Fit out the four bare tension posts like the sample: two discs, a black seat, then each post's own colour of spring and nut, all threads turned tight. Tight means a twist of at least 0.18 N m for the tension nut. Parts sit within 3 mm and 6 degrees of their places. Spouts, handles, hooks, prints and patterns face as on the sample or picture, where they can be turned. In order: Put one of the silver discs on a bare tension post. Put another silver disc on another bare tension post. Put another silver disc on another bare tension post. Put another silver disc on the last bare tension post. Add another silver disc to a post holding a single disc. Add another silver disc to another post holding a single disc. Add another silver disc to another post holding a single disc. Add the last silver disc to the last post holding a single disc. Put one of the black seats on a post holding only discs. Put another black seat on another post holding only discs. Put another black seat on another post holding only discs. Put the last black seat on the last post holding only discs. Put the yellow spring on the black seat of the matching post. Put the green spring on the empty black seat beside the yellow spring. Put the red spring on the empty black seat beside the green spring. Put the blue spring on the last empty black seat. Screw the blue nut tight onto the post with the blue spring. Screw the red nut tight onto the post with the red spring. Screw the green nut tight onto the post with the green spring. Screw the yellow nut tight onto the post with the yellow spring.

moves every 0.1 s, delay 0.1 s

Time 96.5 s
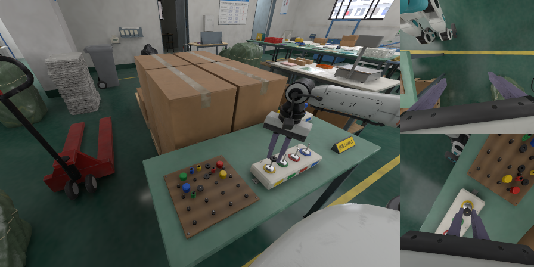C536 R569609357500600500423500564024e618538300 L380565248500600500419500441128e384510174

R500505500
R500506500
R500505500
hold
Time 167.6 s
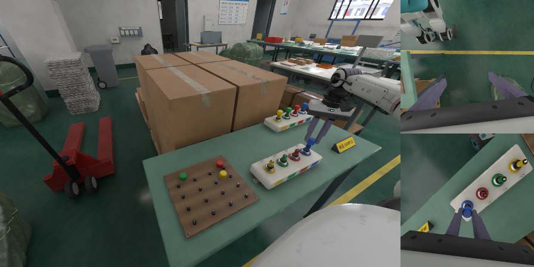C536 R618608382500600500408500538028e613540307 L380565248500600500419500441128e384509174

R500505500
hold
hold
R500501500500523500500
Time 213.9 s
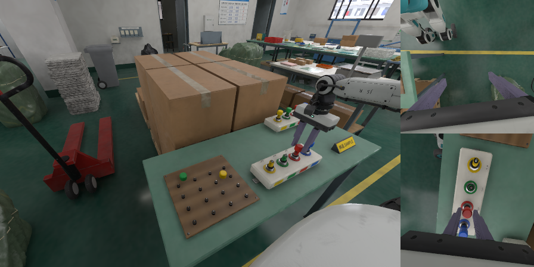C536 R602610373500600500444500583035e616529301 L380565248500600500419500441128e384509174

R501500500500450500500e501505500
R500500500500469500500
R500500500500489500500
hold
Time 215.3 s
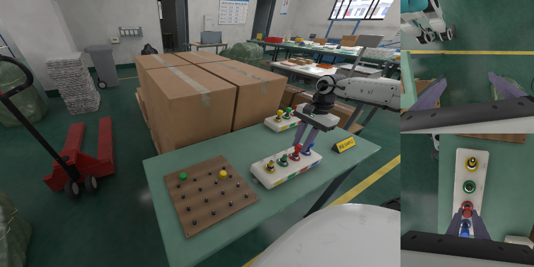C536 R602610373500600500469500595028e616529300 L380565248500600500419500441128e384509174

R500500500500554500500
R500500500500554500500
R500500500500554500500
R500500500500555500500
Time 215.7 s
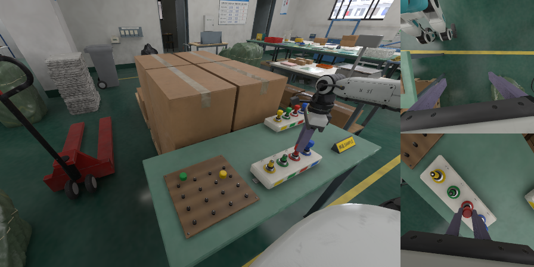C536 R602610373500600500549500587028e616529301 L380565248500600500419500441128e384509174

R500500500500555500500e501502499
R500500500500554500500
R500500500500554500500
R500500501500555500500
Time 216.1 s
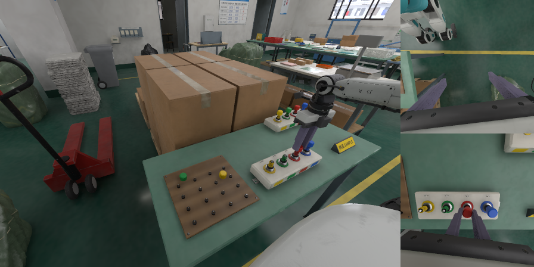C536 R602610373500600500597500523028e616529301 L380565248500600500419500442128e384510174

R500500501500555500500
R500500501501554500500
R500500500501554500500
R501500500500555500500
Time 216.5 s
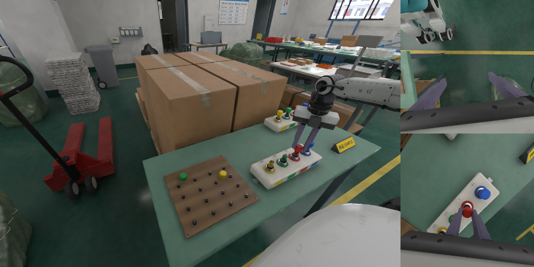C536 R602610373500600500582500443028e616529301 L380565248500600500419500441128e384510174

R501500500500555500500
R501500500500554500500
R501500500500554500500
R501500500500554500500
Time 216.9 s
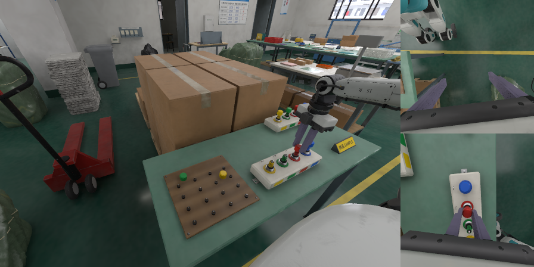C536 R602610373500600500513500401028e616528301 L380565248500600500419500441128e384510174

R501500500500555500500e500500500
R501500500500555500510
R501500500500554500507
R501500500500547500500
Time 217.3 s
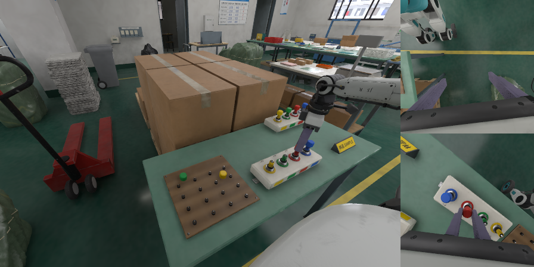C536 R602610374500600500435500424028e615527301 L380565248500600500419500441128e384510174

R501500500500508500500
R501500499500467500500
R499500500500449500500
R499500500500446500500
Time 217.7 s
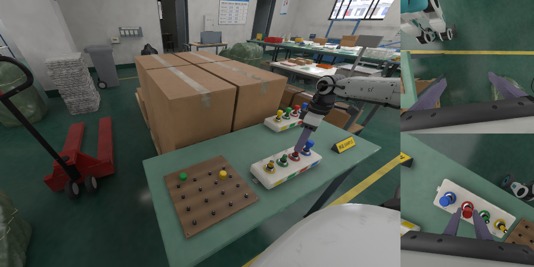C536 R602610373500600500440500420035e615526301 L380565248500600500419500441128e384510174

R500500500500445500500
R500500500500445500500e502506498
R500500500500446500500
R499500500500446500500
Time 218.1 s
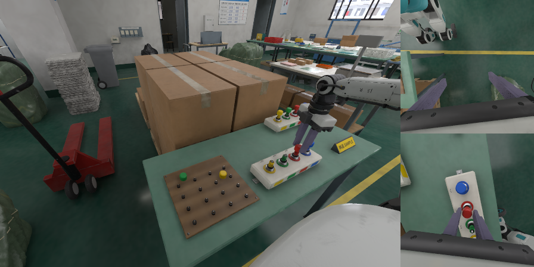C536 R602610373500600500520500402035e616528301 L380565248500600500419500442128e384509174

R500500500501446499500
R500500500501446500500
R500500500500445500500
R500501500500445500500
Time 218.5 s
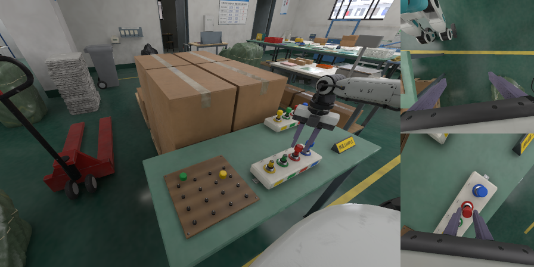C536 R602610373500600500585500448035e616528301 L380565248500600500419500441128e384510174

R500500500500446500500
R500499500500446500500
R500500500500446500500
R500501500500446500500
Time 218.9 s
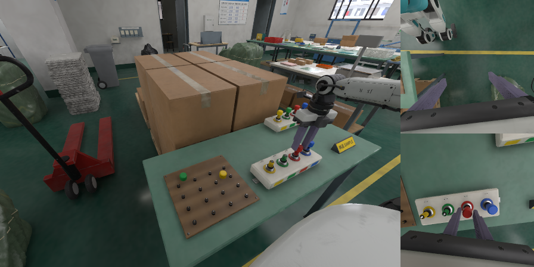C536 R602610373500600500596500529035e616529301 L380565248500600500419500441128e384509174

R500500500500445500500
R500500500500445500500
R500500500500446500500
R500500500500446500500
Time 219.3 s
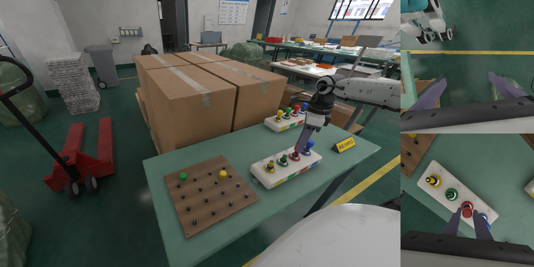C536 R602610373500600500543500590035e616529301 L380565248500600500419500441128e384509174

R500500500500446500500
R500500500500446500500e501504499
R500500500500446500500
R500500500500445500488
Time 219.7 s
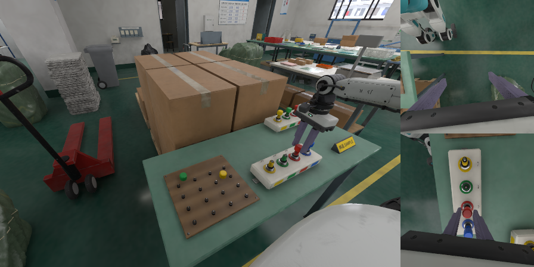C536 R602610373500600500463500593035e616530301 L380565248500600500419500441128e384509174

R500500500500445500500
R500500500500450500500
R500500500500469500500
R500500500500489500500
